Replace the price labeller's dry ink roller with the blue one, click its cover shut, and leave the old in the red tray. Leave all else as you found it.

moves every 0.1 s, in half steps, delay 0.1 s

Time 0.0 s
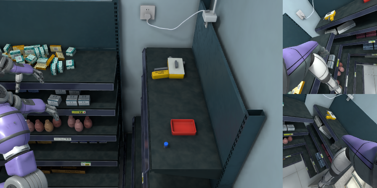C543 R413696423500600500580500560096t515488623i521606624m504606625r487607622e422692355 L380714494500600500420500441096t515512623i521394624m504394625r487393622e307706515

hold
R500494500 L499494498e512506504
R497478499e497480497 L499478498e533510506
R497462499e495466498 L499462498e543504504
R499454498e494458500 L498454501e532486499
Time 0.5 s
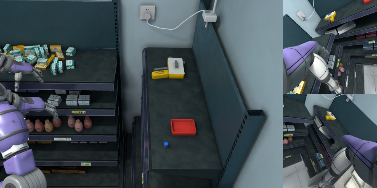C543 R413690423500600500580500560096t515488623i521606624m504606625r487607622e421688355 L380708493500600500420500441096t515512623i521394624m504394625r487393622e313707516

R500454500e496458500 L500454500e516470496
R501462502e497462499 L501462502e503466497
R503478503e499476498 L503478501e497476499
hold
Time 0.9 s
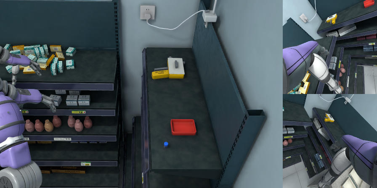C543 R413683423500600500580500559096t515488623i521606624m504606625r487607622e421680355 L380702493500600500420500441096t515512623i521394624m504394625r487393622e315701515

hold
hold
hold
hold
B502500499
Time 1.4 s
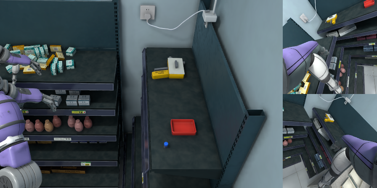C543 R413683423500600500580500559096t515488623i521606624m504606625r487607622e421680355 L380702493500600500420500441096t515512623i521394624m504394625r487393622e314701515

B508500495
B517500489
B527501482
B537501475
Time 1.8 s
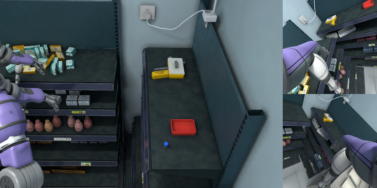C543 R420683424500600500583500556096t515488623i521606624m504606625r487607622e425680356 L390702496500600500417500444096t515512623i521394624m504394625r487393622e323701519

B546500469
B553500465
B558500461
B564499457
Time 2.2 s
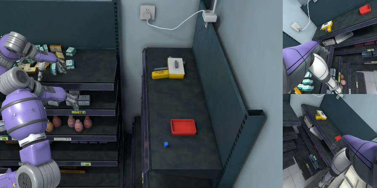C543 R439683425500600500587500549096t515488623i521606624m504606625r487607622e438680357 L415702500500600500413500451096t515512623i521394624m504394625r487393622e353701530

B568499455
B570499454
B571499452
B569499454
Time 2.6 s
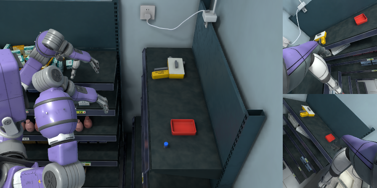C543 R471683425500600500594500535096t515488623i521606624m504606625r487607622e456680357 L459702501500600500406500465096t515512623i521394624m504394625r487393622e396701540

B568499454
B566500456
B561500459
B554500464
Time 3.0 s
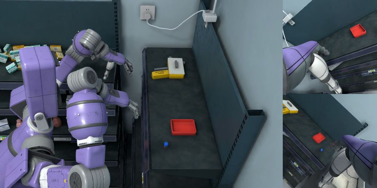C543 R494683421500600500597500524096t515488623i521606624m504606625r487607622e474680355 L490702498500600500403500476096t515512623i521394624m504394625r487393622e438701543

B548500468
B540500473
B532500478
B522500485
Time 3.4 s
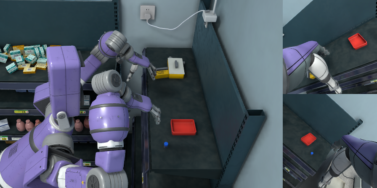C543 R510683416500600500599500516096t515488623i521606624m504606625r487607622e484680352 L513702493500600500401500484096t515512623i521394624m504394625r487393622e464701543

L496498500 B512500492
hold
hold
hold
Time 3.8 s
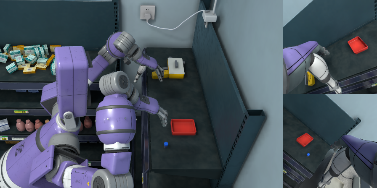C543 R511683415500600500599500514096t515488623i521606624m504606625r487607622e486680351 L516702492500600500401500486096t515512623i521394624m504394625r487393622e469701542

hold
hold
hold
hold
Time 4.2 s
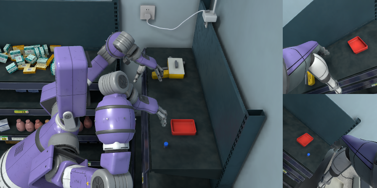C543 R512683415500600500599500514096t515488623i521606624m504606625r487607622e486680351 L516702492500600500401500486096t515512623i521394624m504394625r487393622e469701543

hold
Lr500501500
Li501500500m501500500r500518501
Li502500500r500547490
Li502500500m502500500r502562461
Lr503544450
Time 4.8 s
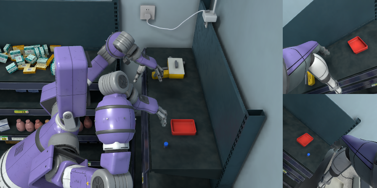C543 R512683415500600500599500514096t515488623i521606624m504606625r487607622e486680351 L516702492500600500401500486096t515512623i523395624m506394625r489452598e469701543

Lr502518457
hold
hold
R504504514501498497500t500502501i500498501m500498500r500498500 L505504513t500498501i501505501m500502500r500500498e489500509
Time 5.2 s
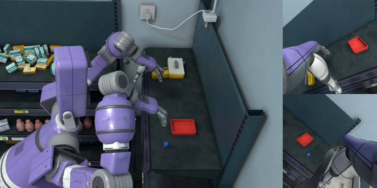C543 R512683415500600500599500514096t515488623i521606624m504606625r487607622e486680351 L516702492500600500401500486096t515512623i523394624m506394625r490460567e469701543

R508512529501496497500t500505501i500495501m500495500r500495500 L515508531499502498500t500493501i501511501m500508500e472498521
R512520554502494495500t500504501m500495500 L525514555499504498500t500489501i500514501m500512500e456504534
R516528574503492492500t500506501i500494500m500495500r500495500 L534520575501504497500t500487501i500512500m500512500e456516536
R520532585504490490500t500506500i500495500m500495500r500495500 L538524586500504496500t500488500i500511500m500512500e462528533
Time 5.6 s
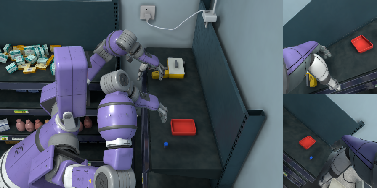C543 R515688427505600502598495519090t515494624i521598625m504600625r488600622e490680356 L522705505501600500401501488075t515499625i524411626m506407625r490460566e461702548

R523534590504490490500i500495500m500495500r500495500 L542526591500504496500t500488500i500511500m500512500
R522536595504490490500t500504500i500495500m500495500r500495500 L543524593500506496500t500488500i500512500m500512500
R523538597504488488500t500505500i500495500m500495500r500495500 L544524594500506496500t500488500i500511500m500512500
R522538595505488487500t500506500i500495500m500495500r500495500 L541524593500504496500t500489500i500512500m500512500
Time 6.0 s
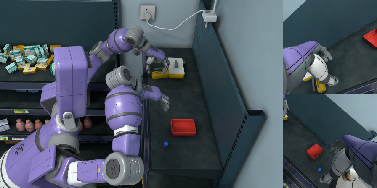C543 R519694445512599505596488526078t515500624i521592625m504595625r488595622e496681367 L530710522504600500400504492050t515487625i524424626m506420625r490460566e456709554

R522538595506488489500i500495500m500495500r500495500 L544526594500504496500t500490500i500506500m500512500
R522536595506488489500t500505500i500495500m500495500r500495500 L543526593500506496500t500491500i500506500m500505500
R525538596504488490500t500505500i500495500m500495500r500495500 L543526593502506495500t500497500m500505500
R525536596504490490500t500505500i500495500m500495500r500495500e516508563 L543526593501504493500t500496500
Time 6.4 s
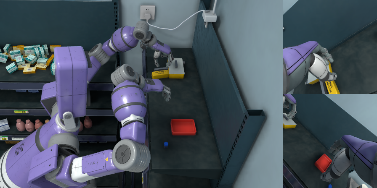C543 R525703468519598509591479534064t515507624i521586625m504588625r488588622e501684381 L540716544507600500400507496029t515476625i524432626m506431625r490460566e454714555

R522536595505490487500t500505500i500495500m500495500r500495500 L544524594501504493500t500497499i500503499m500503499
R522538595505488487500t500504500i500495500m500495500r500495500 L544524594500504496500t501487497i499507498m500506498r500500497
R523538597506488489500t500504500i500495500m500495500r500495500 L543526593500506496500t500498500i500501500m500501500r500500499
R524536594506488489500t500504500i500495500m500495500r500495500 L542524584502506495500t500493498i500503499m500503499r500500499
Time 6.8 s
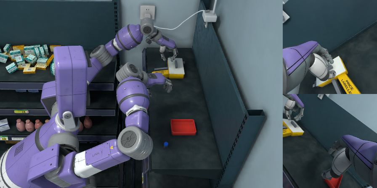C543 R530711488527595515586470541053t515512624i521579625m504581625r488581622e503687395 L549721564510599499401510500018t516469623i523436625m506435625r490460565e459715553

R524538594505488487500t500504500i500495500m500495500r500495500 L538522581502504495500t499505501i500496501m500497501r500500502
R524538594505490487500t500504500i500495500m500495500r500495500 L530514561
R523534592506490489500t500504500i500495500m500495500r500495500 L520508537501502497500r500500501
R522534588504490490500t500504500i500495500m500495500r500495500 L511502517
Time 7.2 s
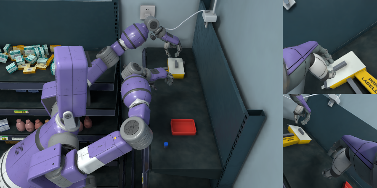C543 R534718506532593519581462546043t515516624i521574625m504576625r488576622e504692410 L555724576512599499401512502024t515472624i523434625m506433625r490460566e467711547

R519530577504490490500t500504500i500495500m500495500r500495500
R515522557505492491500t500504500i500495500m500495500r500495500
R511514537t500504500i500495500m500495500r500495500
R508506518t500504500i500495500m500495500r500495500
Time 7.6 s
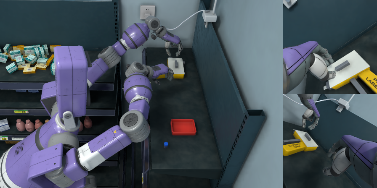C543 R538723519536590523576457549032t515521624i521568625m504570625r488570622e502697420 L555724576512599499401512502025t515473624i523433625m506433625r490460566e468711547

Rt500504500i500495500m500495500r500495500
Rt500505500i500495500m500495500r500495500
Rt500505500i500495500m500495500r500495500
Rt500505500i500495500m500495500r500495500
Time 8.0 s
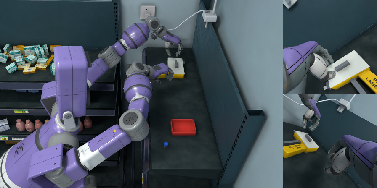C543 R538723520536590523576457549021t515526624i521561625m504563625r488563622e502698421 L555724576512599500401512502025t515473624i523433625m506433625r490460566e468711547

Rt500505500i500495500m500495500r500495500
Rt500505500i500495500m500495500r500495500
Rt500505500i500495500m500495500r500495500
Rt499505500i500494500m500495500r500495500
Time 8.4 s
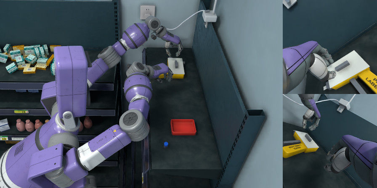C543 R538723520536590523576457549009t516532624i521555626m504557625r488557622e502697421 L555724576512599500401512502025t515473624i523433625m506433625r490460566e468711547

Rt499505500i500495500m500495500r500495500
Rt500505500m500495500r500495500
Rt500505500 L506506493
Rt500505500 L512514482
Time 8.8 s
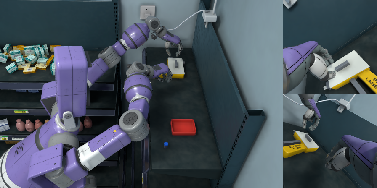C543 R538723520536590523576457549000t515538625i521551626m504551626r488551622e502697421 L556725575512599500401512502025t515473624i523433625m506433625r490460566e468711547

Rt500505500 L519528473
Rt501512496i500493497m500496498 L521542472
Rt503522490i499487494m500493496 L517544480
Rt503522490i499486494 L509540490
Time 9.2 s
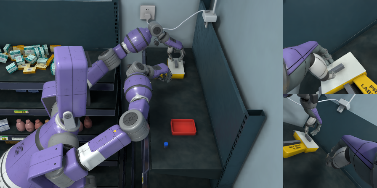C543 R538723520536590523576457549000t515544623i522551625m504549624r488551622e502697421 L560733570512599500401512502025t515473624i523433625m506433625r490460566e467717548

Rt503517492i498488495m500496498 L501524497
R498500501t501507497i498494498m500499500
Rt500499500i498499500m500501501 L500502500
Ri500498499
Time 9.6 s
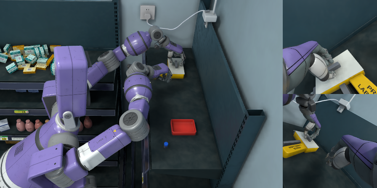C543 R538723520536590523576457549000t514543623i521551626m503549625r488551622e502697421 L560735570512599500401512502025t515473624i523433625m506433625r490460566e467719549

hold
Lt500496500i500505500m500505500
hold
Li500505500m500505500
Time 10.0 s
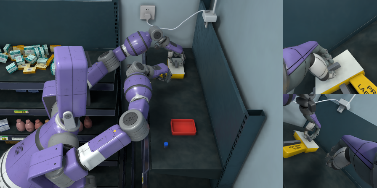C543 R538723520536590523576457549000t514542624i522551626m504550625r488551622e502697421 L560736570512599499401512502017t515470624i523438625m506437625r490460566e467719549

Lt500497500i500505500m500505500
Lt500497500i500505500m500505500
Li500505500m500505500
Lt500497500i500506500m500505500
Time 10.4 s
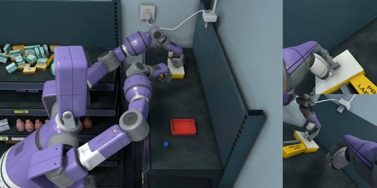C543 R538723520536590523576457549000t514542624i522551626m504550625r488551622e502697421 L560735570512599500401512502010t515467624i523442626m506442625r490460566e467719549

Lt501500500i500501500m500501500
Lt501488496i499506497m500505497r500500498
Lt503476491i498510495m499509494r500500497
Lt503470487i497514494m499513493r500500497
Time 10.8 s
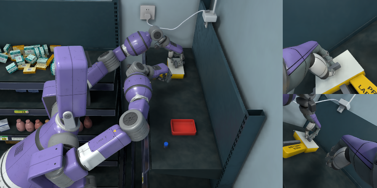C543 R538723520536590523576457549000t514542624i522551626m504550625r488551622e502697421 L560736570512599500401512502007t515466624i524444625m506444625r490460564e467719549

Lr500500497
Li497515494r500500497
Lm500514493r500500497
Lr500500497
hold
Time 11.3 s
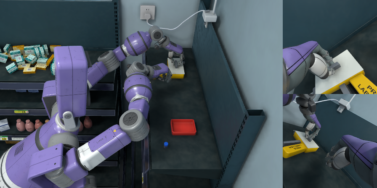C543 R538723520536590523576457549000t514542624i522551626m504550625r488551622e502697421 L560736570512599499401512502006t515465623i523444625m507444625r490460560e467719549

Lr500499497
L499498492
L499498477
L499498461r500499499e483502511
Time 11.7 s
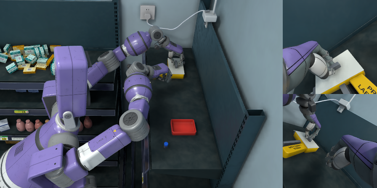C543 R538723520536590523576457549000t514542624i522551626m504550625r488551622e502697421 L560736569512599499401512502006t515465624i523444625m508444625r490459557e466720550

L501498450
R501502502501496497500 L500500444
R500508506503492497500i499497499 L499500442
R504514514506488493500 L499498442
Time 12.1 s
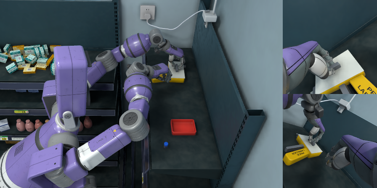C543 R538724521537589525574455550000t514542624i522551626m504550625r488551622e502698420 L560736557512599500401512502006t515465624i523444625m508444625r490458556e463721552

R502522521509482490500 L500498444
R503528527512476488500 L500500448
R503528529514472488500 L499500457
R503530529514472486500 L499498472
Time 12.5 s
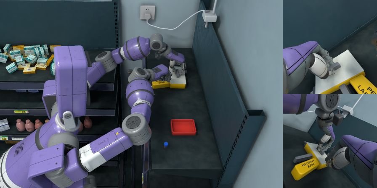C543 R539728526539585536564447556000t514542624i521551626m504550625r488551622e505704418 L560736547512599500401512502006t515465624i523444625m508444625r490458556e463722552

R505528526514474486500 L499498487
R503522523511480489500
R501518517508486492500
R499510509505492496500
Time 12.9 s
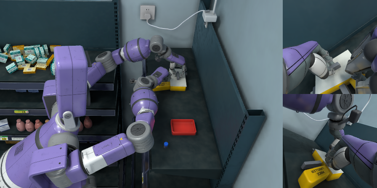C543 R539733532539578549548437561000t514542624i521551626m504550625r488551622e508712417 L560735544512599500401512502006t515465624i523444625m508444625r490458556e463722552

hold
hold
hold
hold
R498512501i500498499
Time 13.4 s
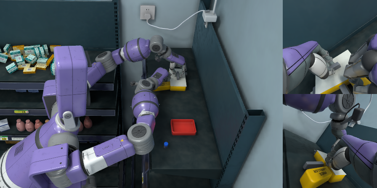C543 R539734532539577551546436561000t514542624i521551626m504550625r488551622e508713417 L560735544512599499401512502006t515465624i523444625m508444625r490458556e463722552

R499522503500502500500
R497528503
R498526501500502500500
R498524501
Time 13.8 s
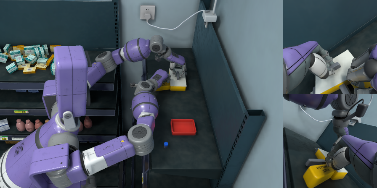C543 R539738533539577551547436561000t514542623i522551625m504550625r488551622e508716417 L560736544512599499401512502006t515465624i523444625m508444625r490458556e463722552

R500524500t501507498i499493498m501497499
R501530502t503520490i498484493m501492496
R501532502t505529481i497474487m501487493
R503538503t504524485i496476488m501487493r500496500 Lt504472488m497515492r500499499
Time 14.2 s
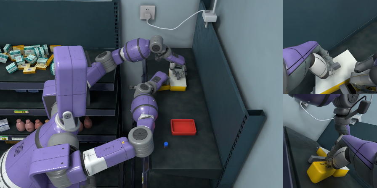C543 R539740532540576552546435560000t514549621i524551626m504552626r488551622e509718417 L560736544512599500401512502006t515465623i523444625m508443625r490458556e463722552

R502544504t504518490i496481492m500487495
Rt503513493i497484493m496487495
Rt503508497i498486494m496488496r501495498 Lt506472488m502513493
Rt504503500i499489496m499490497
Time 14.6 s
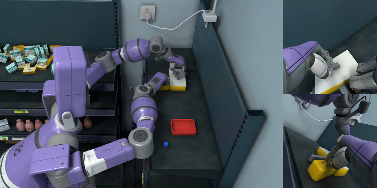C543 R538740532541574553545433559000t512550620i522550626m504555627r487550623e509719417 L559736544512599500401512502006t514465624i523444625m503443625r490457555e463722552

Rt503498502i498493498m500492498r501496498
Rt503497502
L503494501m500515492
Rr500497498 L503488501
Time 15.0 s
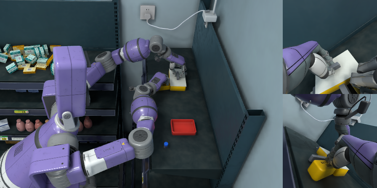C543 R538740532541574552545433559000t512551621i522551626m503555627r487550623e509719417 L559735544512599500401512502006t515464624i523444626m506443625r490457555e463722552

L503482501
L503478501
L502472499
L503488501
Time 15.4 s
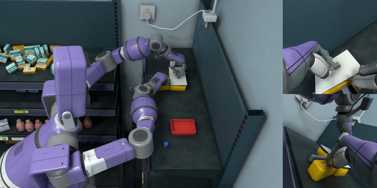C543 R538740532542574552545433559000t512551621i521551626m503556627r487549622e509719417 L559731544513599500401513502006t517465624i523443626m506444625r490457555e464721551

Rm501491497r501498499 Lt502472487m499513493
L506502504
Lt501472488i497517493m499512494
Lt500475489i498513495m498516492
